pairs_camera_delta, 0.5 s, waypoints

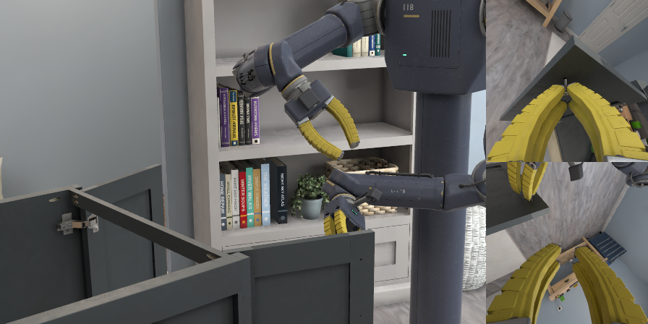R 215 -24 1475, 62 77 -16, 78 -62 4, 21. L 222 205 1539, -8 60 -80, -68 -62 -39, 1. Camera 1341, -3 -97 -23

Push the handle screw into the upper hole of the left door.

R: position x=+0 y=+0 z=+0 grip=-1 | L: position x=+1 y=+2 z=-1 grip=-1
